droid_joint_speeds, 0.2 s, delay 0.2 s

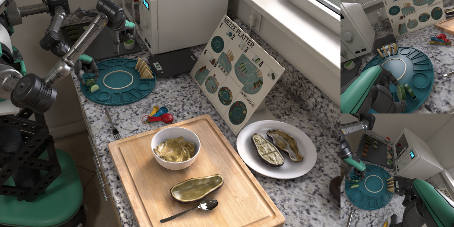R joints 130 68 -86 83 123 -95 -34, 472 -330 290, 0 0 -100, 50 87 0, 29, tips 16 16 107, 16 78 108, 6 43 75, -10 41 66, -21 39 59. L joints 99 8 -88 118 49 -93 120, 373 -152 57, 4 -32 -95, -100 -10 -1, 23, tips 14 -21 124, 15 -72 125, 6 -45 63, -10 -43 56, -22 -42 51. Torso joints 221. Base. Camera 211 -1401 973, 29 68 -67, 92 -39 0

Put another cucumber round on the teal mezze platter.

[0.00, 0.00, 0.00, 0.00, 0.00, 0.00, 0.00, 0.70, 0.000, 0.000, 0.000, 0.000, 0.000, 0.000, 0.000, 0.000, 0.000, 0.000, 0.000, 0.000, 0.000, 0.000, 0.000, -0.04, 0.01, -0.06, 0.01, -0.07, 0.03, 0.02, 0.92, 0.000, 0.000, 0.000, -0.003, -0.006, 0.000, 0.000, 0.000, 0.000, 0.000, 0.000, 0.000, 0.000, 0.000, 0.000, 0.000, 0.000, 0.000, 0.00]
